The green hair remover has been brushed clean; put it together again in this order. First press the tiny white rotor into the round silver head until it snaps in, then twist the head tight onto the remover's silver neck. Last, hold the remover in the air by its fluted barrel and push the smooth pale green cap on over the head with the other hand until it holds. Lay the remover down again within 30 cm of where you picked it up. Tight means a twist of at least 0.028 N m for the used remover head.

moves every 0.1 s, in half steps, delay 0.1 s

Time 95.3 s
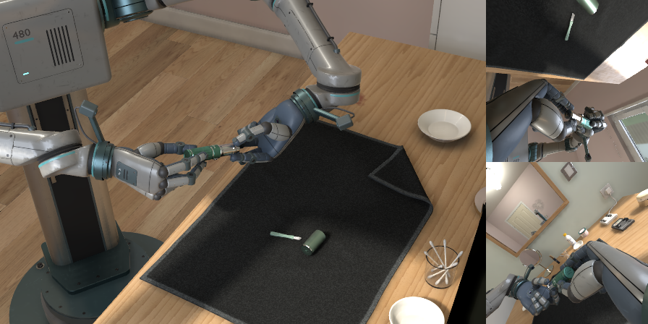C540 R469691492584515553552511415016t515533622i524564623m506563623r492529564l483530557e333670504 L485694502418472450535406497015t515468622i523439622m506437622r492471572l483469564e498662603

Lt501495499r500500497
R500500500503500501500 L500500500495500498500r500500497l501500499
R500500500508502504500 L500500500492498495500l501500499
R501498502510504505500 L500500500489496493500i500503500m500502499r500500497l501500499
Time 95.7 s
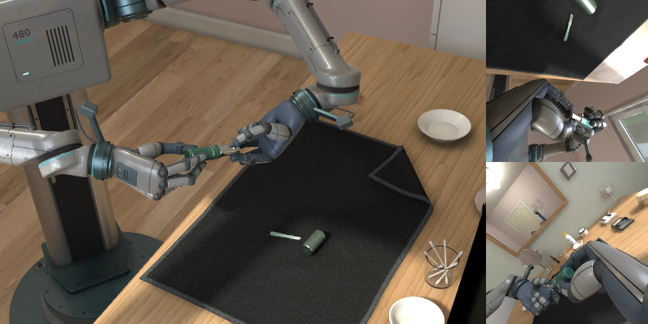C540 R469691492584515553551514415016t515533622i524564623m506563623r492529564l483530557e333668505 L485694502418472451533406500015t515468622i523438622m506437623r492471570l483469563e498662604

R501498502512504509500 L501500502484494491500t500495499
R501500502514504510500 L501500502481494490500
R501500502513504508500 L500498500483494489500
R498500501509504507500 L500500500488494491500
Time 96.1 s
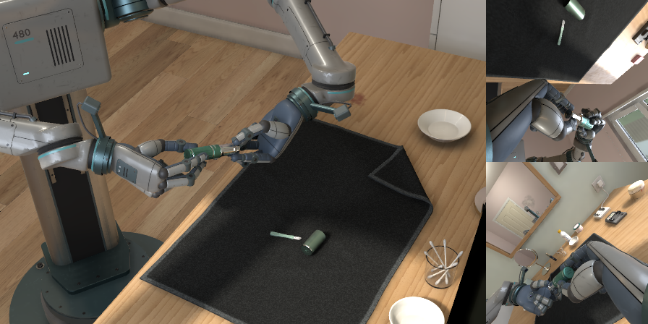C540 R469691492584515551547525415016t515533622i524564623m506563623r492529564l483530557e334660506 L485694502418471451526404513015t515468622i524439623m506437622r492471569l483469562e499661608

R498500501506504504500 L500498500492496495500
R500500500505502502500 L500500500494498496500
R500500500505502502500 L502500499494498496500
R500500500506502504500 L500500500494498496500t500496499r499500499
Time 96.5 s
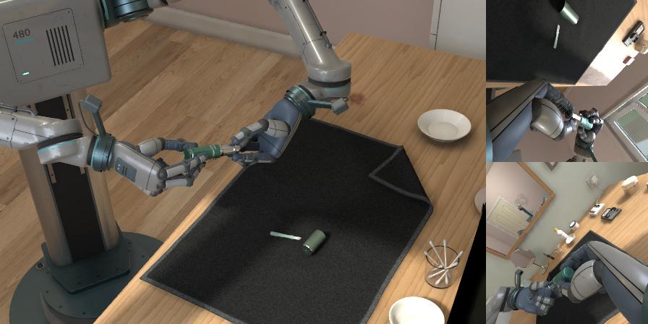C540 R469691492585515550544530416016t515533622i524564623m506563623r492529564l483530557e335657507 L485694502418472450522404519015t515468622i524439623m506437622r492471569l483469562e499662610

R500500500506502504500t502512496i498494498m500493497 L500500500492498496500l500500501
R500498500508502505500 L500500500489496493500
R500500500512504509500 L500500500483494489500
R500498500514504510500t502515495i499492498m500491497 L500498500481492488500
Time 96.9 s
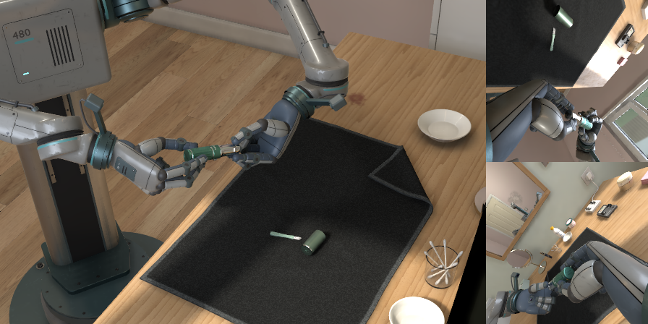C540 R469691492585516549541538417016t515533622i523564622m506563622r492529564l483530557e337652509 L485694502418472450516405528015t515468622i524439623m506437622r492471569l482469562e500662614

R501498502513506508500t503519493i499490498m500489496 L501500502483494489500
R500500500511504507500t503520492 L500500500488496491500
R500500500506502504500 L500500500492496495500
R500500500505502502500t503518494m500490496 L500500500492496496500
